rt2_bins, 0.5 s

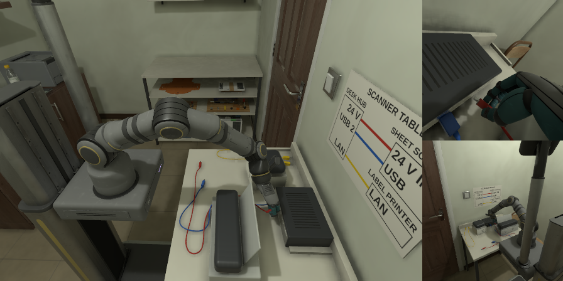R 591 -24 843, 13 6 -99, 26 -97 -3, 6, tips 12 31 104, 20 49 105, 6 50 104. Base. Camera 418 -511 1494, -5 81 -59, 100 4 -2

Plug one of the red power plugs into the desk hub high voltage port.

0 130 132 111 119 122 104 255 128 114 135 130 135 131 128 134 132 128 128 128
